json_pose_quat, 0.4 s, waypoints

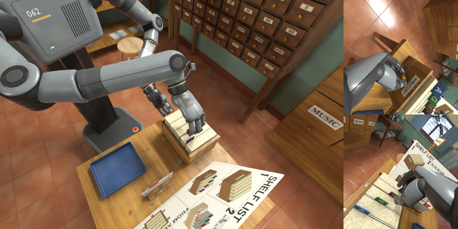R 662 71 171, 8 -2 -100, 96 -27 8, 28, tips 17 24 124, 25 69 125, 6 69 124, -15 70 121. L 527 124 62, 96 -27 -1, -6 -27 96, 17, tips 16 -32 124, 25 -65 125, 6 -66 124, -14 -59 121. Camera 792 -212 661, -35 45 -82, 77 64 2
{"right": {"position": [0.662, 0.071, 0.171], "rotation": [0.033, 0.796, 0.604, 0.025], "gripper": 0.028, "thumb": [0.017, 0.024, 0.124], "index": [0.025, 0.069, 0.125], "middle": [0.006, 0.069, 0.124], "ring": [-0.015, 0.070, 0.121]}, "left": {"position": [0.527, 0.124, 0.062], "rotation": [0.497, 0.622, 0.346, 0.497], "gripper": 0.017, "thumb": [0.016, -0.032, 0.124], "index": [0.025, -0.065, 0.125], "middle": [0.006, -0.066, 0.124], "ring": [-0.014, -0.059, 0.121]}}

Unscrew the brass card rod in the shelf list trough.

{"right": {"thumb": [0.016, 0.025, 0.123], "middle": [0.006, 0.070, 0.124]}, "left": {"position": [0.527, 0.127, 0.059], "rotation": [0.619, 0.500, 0.503, 0.338], "gripper": 0.000, "thumb": [0.020, -0.056, 0.114], "index": [0.024, -0.051, 0.120], "middle": [0.006, -0.058, 0.122], "ring": [-0.014, -0.059, 0.120]}}
